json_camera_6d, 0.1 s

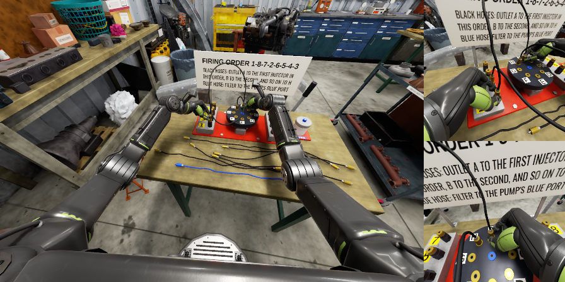R 177 -190 771, -58 23 78, 48 -68 56, 1, tips 17 35 123, 16 57 126, 7 45 63, -10 43 56, -22 42 51. L -15 -120 714, 63 57 53, -16 76 -63, 1, tips 16 -34 124, 16 -57 126, 6 -45 62, -11 -43 56, -22 -42 51. Base. Head 3 49. Camera 570, 0 -65 -76
{"right": {"position": [0.177, -0.190, 0.771], "rotation": [-0.658, -0.699, -0.280, 0.483, -0.676, 0.556], "gripper": 0.001, "thumb": [0.017, 0.035, 0.123], "index": [0.016, 0.057, 0.126], "middle": [0.007, 0.045, 0.063], "ring": [-0.010, 0.043, 0.056], "little": [-0.022, 0.042, 0.051]}, "left": {"position": [-0.015, -0.120, 0.714], "rotation": [0.762, -0.309, -0.569, -0.158, 0.764, -0.626], "gripper": 0.001, "thumb": [0.016, -0.034, 0.124], "index": [0.016, -0.057, 0.126], "middle": [0.006, -0.045, 0.062], "ring": [-0.011, -0.043, 0.056], "little": [-0.022, -0.042, 0.051]}, "base": [0.000, 0.000, 0.000], "head": [0.056, 0.861]}

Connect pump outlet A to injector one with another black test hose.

{"right": {"position": [0.177, -0.189, 0.774], "rotation": [-0.661, -0.701, -0.266, 0.483, -0.670, 0.565], "gripper": 0.002, "thumb": [0.017, 0.032, 0.123], "index": [0.015, 0.059, 0.126], "middle": [0.007, 0.045, 0.063], "ring": [-0.011, 0.042, 0.056], "little": [-0.021, 0.041, 0.051]}, "left": {"position": [-0.015, -0.120, 0.715], "rotation": [0.766, -0.309, -0.563, -0.158, 0.759, -0.631], "gripper": 0.003, "thumb": [0.016, -0.032, 0.124], "index": [0.017, -0.059, 0.126], "middle": [0.006, -0.045, 0.063], "ring": [-0.011, -0.043, 0.055], "little": [-0.022, -0.042, 0.051]}, "base": [0.000, 0.000, 0.000], "head": [0.053, 0.861]}
